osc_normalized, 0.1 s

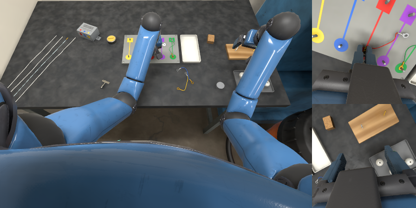R 628 -291 146, 51 -7 -86, -14 -99 0, 94. L 628 137 33, 24 10 -96, 39 -92 0, 10. Camera 87 11 642, 40 7 -92, 17 -98 0

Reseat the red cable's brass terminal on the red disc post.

[0.000, 0.000, 0.000, 0.000, 0.000, 0.000, -1.00, 0.000, 0.000, 0.000, 0.000, 0.000, 0.000, 0.24]
